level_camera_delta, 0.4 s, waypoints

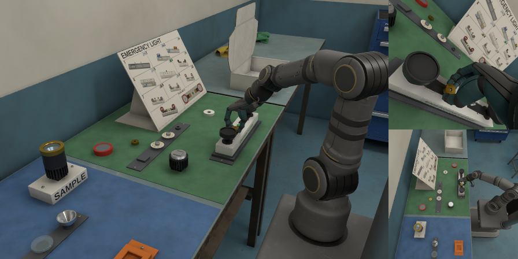R 140 516 984, 1 100 -2, -76 2 65, 18, tips 13 25 104, 20 55 105, 5 56 104. Base. Camera 1357, 1 47 88, 100 -1 0

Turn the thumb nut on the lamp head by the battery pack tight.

R500499501502613500485t501511497i499496499m500496499 B500500500
